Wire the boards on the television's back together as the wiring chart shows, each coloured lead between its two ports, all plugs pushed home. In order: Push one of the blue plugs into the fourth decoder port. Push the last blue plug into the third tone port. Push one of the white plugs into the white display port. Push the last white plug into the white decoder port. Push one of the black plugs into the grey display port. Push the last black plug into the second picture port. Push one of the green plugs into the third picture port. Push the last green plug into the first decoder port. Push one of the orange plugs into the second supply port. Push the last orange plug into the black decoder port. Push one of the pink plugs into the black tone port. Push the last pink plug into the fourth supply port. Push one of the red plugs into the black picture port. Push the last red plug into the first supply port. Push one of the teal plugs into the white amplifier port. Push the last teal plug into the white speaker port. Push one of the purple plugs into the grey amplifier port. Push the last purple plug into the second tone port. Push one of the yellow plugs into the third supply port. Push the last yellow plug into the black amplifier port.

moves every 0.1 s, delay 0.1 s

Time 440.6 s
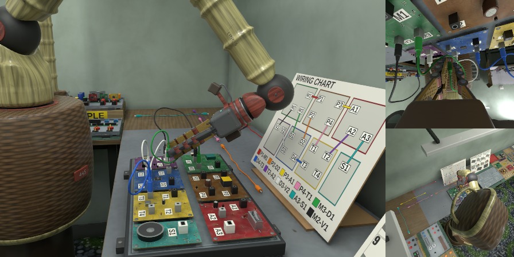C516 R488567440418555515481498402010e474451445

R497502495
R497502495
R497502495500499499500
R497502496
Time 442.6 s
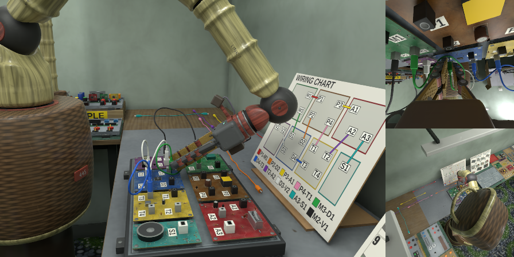C516 R489574437418555515481498402010e477457443

R493499500
R493498500
R494497500
R497494500
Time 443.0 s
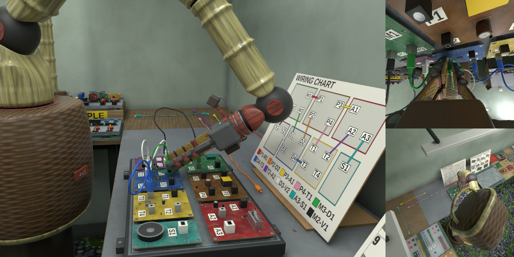C516 R487574437418555514481498402010e476456443

R498493500
R499493500
R498493500
R498492499
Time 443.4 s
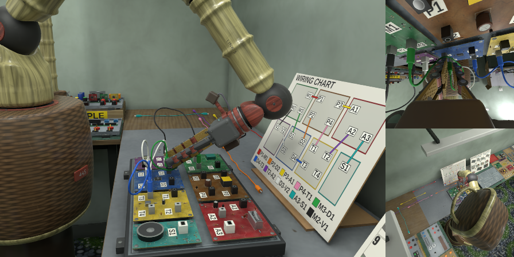C516 R487571437418555515481498402010e475454444

R498493499
R499493500
R500494501
R501494503
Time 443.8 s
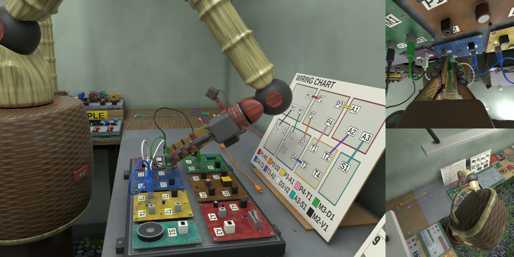C516 R487569437418555515481498402010e474452444

R501495503
R501495503
R500495503
R500495503
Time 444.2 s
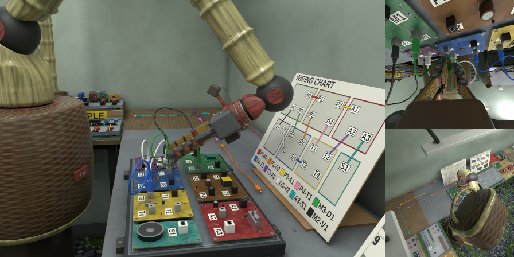C516 R488567439418555514481498402010e474451445

R500496502
hold
hold
hold
R498499500
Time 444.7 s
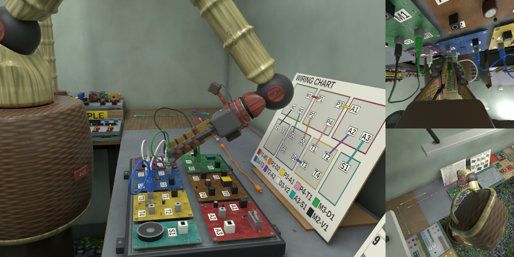C516 R488567440418555515481498402010e474451446

R498502500501500499500
R498504500
R498504500
R498504500
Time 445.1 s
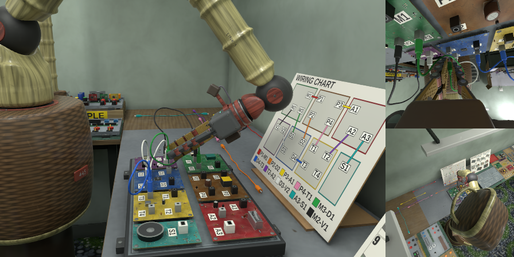C516 R488568440418556515481499402010e474451445

R499503500
R499503499
R499504499
R498504499
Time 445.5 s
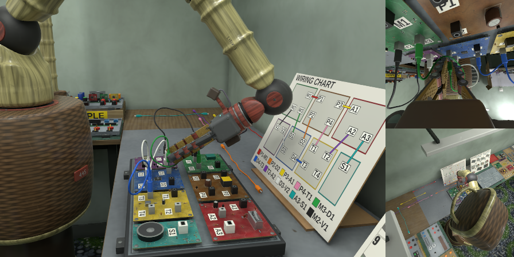C516 R488570440418556515481499402010e475453445

R498504500
R498505500
R498505500
R498505500
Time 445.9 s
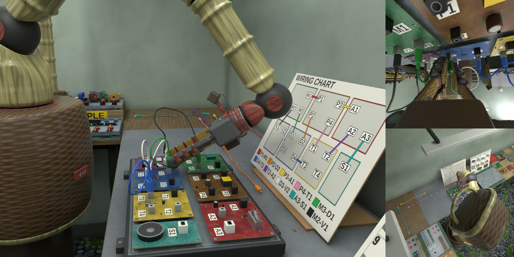C516 R488572440418555515481499402010e476454445

R498506500
R498508500
R498509500
hold
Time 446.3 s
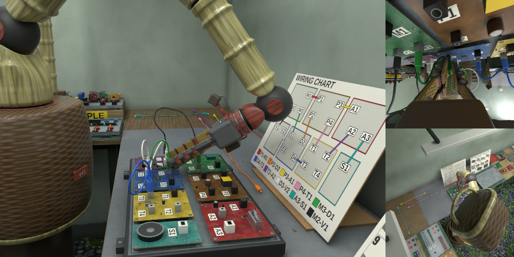C516 R488573440417554515481499402010e477456445

hold
hold
R498502499
R498499499500500497510
hold
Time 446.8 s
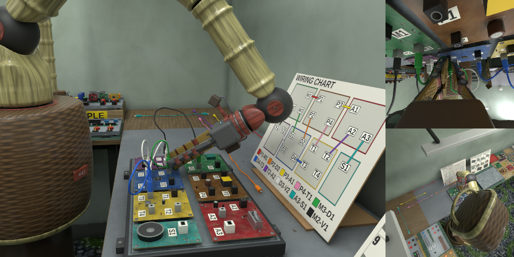C516 R488574440417554515481499402010e477457445

hold
hold
R499498500
R498498500500500500500
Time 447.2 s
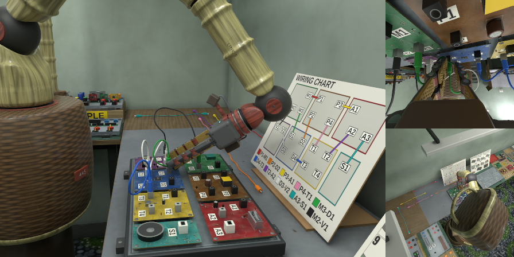C516 R488574440418556515481499402020e476455445

R498498500500501500500
R499498498501507499500
R499497497501513499500
R498497495501516499500
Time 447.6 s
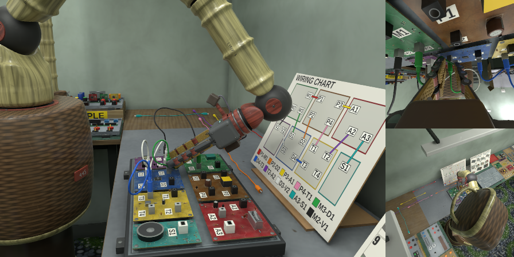C516 R488573440419556519477500403021e475455443

R498498496501517500500
R498499497500517500500
R497499498500517500500
R497498497500517500500
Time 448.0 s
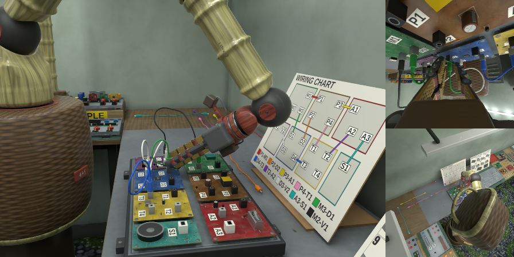C516 R488573439427556538454500411021e473454435

R497499497500517500500
R497499497500518500500
R497498498500518499500
R497498498500517499500
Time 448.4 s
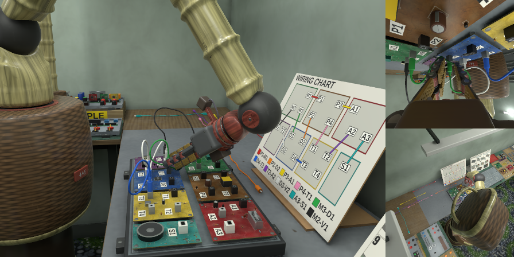C516 R487573438439556556432500426021e468452427

R497499498500517500500
R497499498500517500500
R497498498500516500500
R497498499500510500500
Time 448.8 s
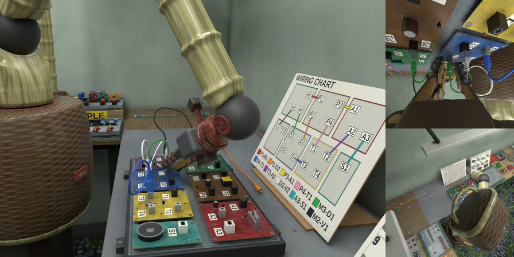C516 R486573437456556570416500446021e462449420

R498499500
hold
hold
hold
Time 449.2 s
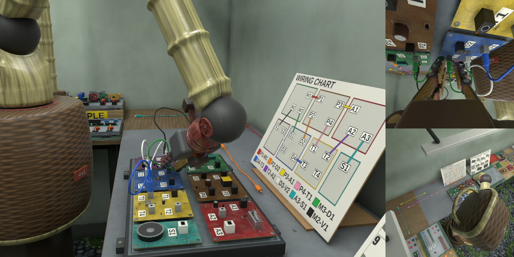C516 R485573436462556574411500454021e460448418

hold
R498498501
R498499502
hold
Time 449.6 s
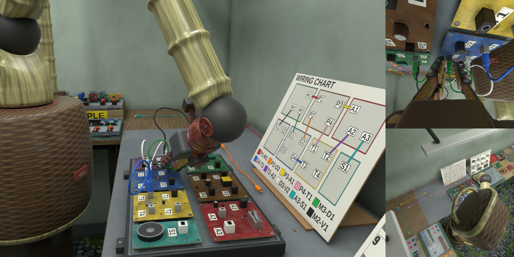C516 R485573436462556573411500454021e459448418

hold
hold
R499498501500500500490
R499499501500500500490
R499499500500500500490
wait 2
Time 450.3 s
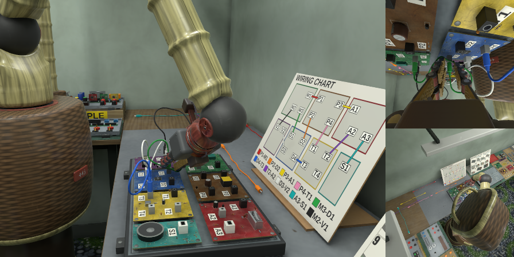C516 R485573437462556573411500454020e460448418

R499499501500500500485
hold
hold
hold
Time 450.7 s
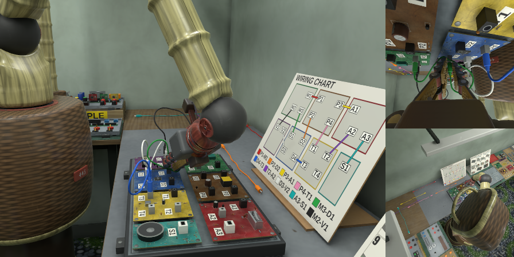C516 R485573437462556574411500454011e460448418

hold
hold
hold
hold
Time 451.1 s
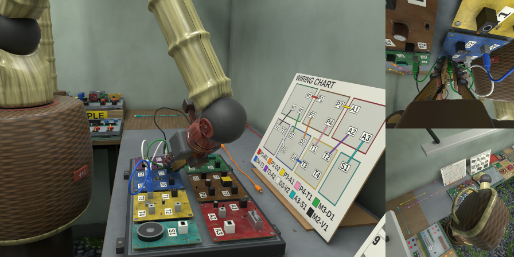C516 R485573437462556574411500454010e460448418

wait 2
R499501501
R499502501
R499504501
R499505501
R499505501499500499500
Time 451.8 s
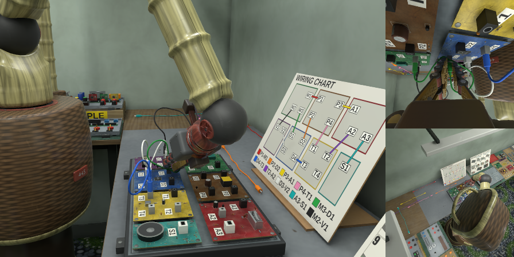C516 R485574437462555574411500454010e460449418

R499505501
hold
R498505501
hold
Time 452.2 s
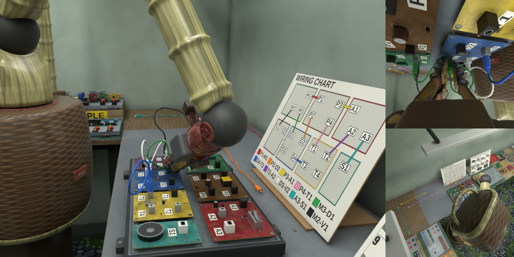C516 R485574437462555574411500454010e460450417

hold
R499501501
R499499500498500499511
R499498500
hold
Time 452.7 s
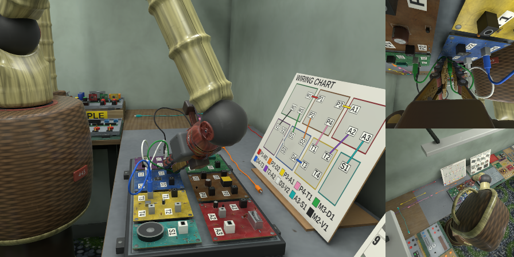C516 R485574437462556574411500454010e460450417

hold
hold
hold
R499497500
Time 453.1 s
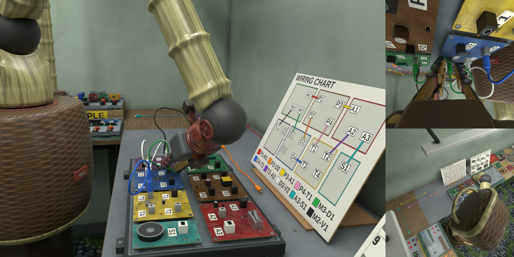C516 R485574437462556573411500454021e460449418

R502492495
R505485489
R507475485
R507464484
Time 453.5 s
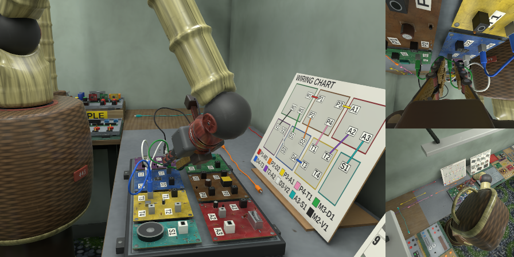C516 R487570433462556573411500454021e459447417

R506450487
R503441493501499499500
R501438500502495495500
R502440506503490489500
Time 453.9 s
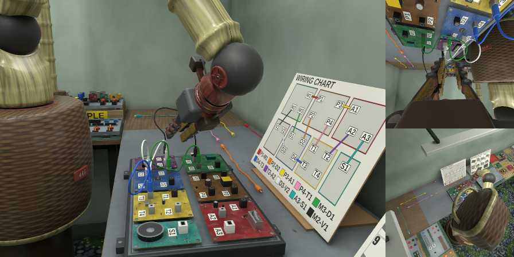C516 R490548428463557573412503453021e454436418

R508449517505485484500
R515460528506482482500
R520476538507481481500
R523488543507480480500
